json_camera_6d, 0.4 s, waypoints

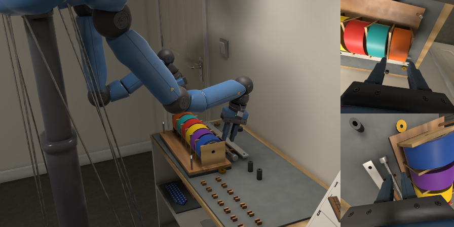R 232 96 1653, -21 91 36, -97 -14 -22, 22. L 60 -48 1831, 35 84 40, -31 -30 90, 52. Base. Camera 814, -7 -93 -37
{"right": {"position": [0.232, 0.096, 1.653], "rotation": [0.150, 0.390, -0.908, -0.966, -0.136, -0.218], "gripper": 0.022}, "left": {"position": [0.060, -0.048, 1.831], "rotation": [-0.883, 0.443, -0.153, -0.307, -0.301, 0.903], "gripper": 0.052}, "base": [0.000, 0.000, 0.000]}

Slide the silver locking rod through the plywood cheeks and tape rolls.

{"right": {"position": [0.245, 0.130, 1.655], "rotation": [0.336, 0.328, -0.883, -0.917, -0.100, -0.386], "gripper": 0.022}, "left": {"position": [0.060, -0.048, 1.832], "rotation": [-0.883, 0.443, -0.153, -0.307, -0.300, 0.903], "gripper": 0.052}, "base": [0.000, 0.000, 0.000]}
